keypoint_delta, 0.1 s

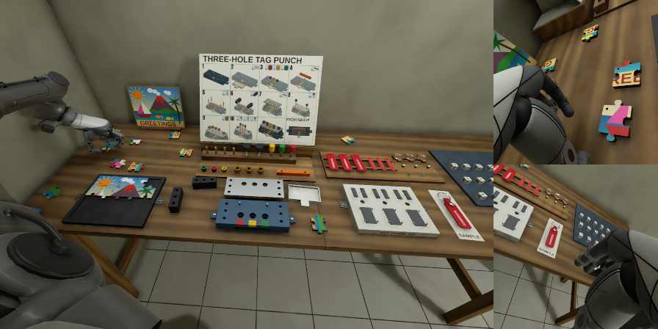R 577 334 94, 0 100 0, 34 0 94, 104, tips 9 -10 133, 25 112 135, 7 113 135, -11 113 131. L -503 499 639, 0 100 0, -87 0 -49, 31, tips 14 -18 122, 16 -83 124, 7 -47 80, -11 -43 71. Base. Head 28 42. Camera 1383, 0 67 74, 100 0 0

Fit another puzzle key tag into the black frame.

R500500500500500500500500500 L503502499502500504497500495t500500500i500500500m500500500r500500499 B500500500
